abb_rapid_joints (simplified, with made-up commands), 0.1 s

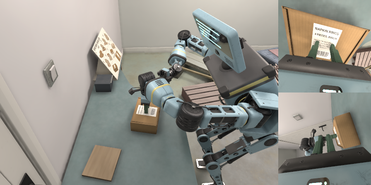R joints 138 60 -124 136 -35 -36 34, 515 -112 131, 72 69 -5, -8 1 -100, 13. L joints 134 17 -94 79 -80 91 -129, 570 62 81, 0 0 -100, -19 -98 0, 36. Torso joints 306. Base. Camera 594 881 864, 2 -78 -63, -100 0 -2
T_ROB_R: MoveAbsJ [137.8,59.7,-123.7,136.1,-34.7,-36.2,34.3], v10, fine, tool0;
T_ROB_R: g_MoveTo 13.0;
T_ROB_L: MoveAbsJ [134.3,16.8,-94.1,79.4,-79.6,91.1,-128.5], v10, fine, tool0;
T_ROB_L: g_MoveTo 36.0;
Set_torso [306.0];
Set_base [0.0,0.0,0.0];

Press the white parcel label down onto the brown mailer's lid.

T_ROB_R: MoveAbsJ [137.9,59.5,-123.8,136.2,-34.5,-36.4,34.2], v10, fine, tool0;
T_ROB_L: MoveAbsJ [134.8,16.8,-93.8,79.3,-79.0,92.2,-128.6], v20, fine, tool0;
Set_base [0.0,-0.1,0.0];
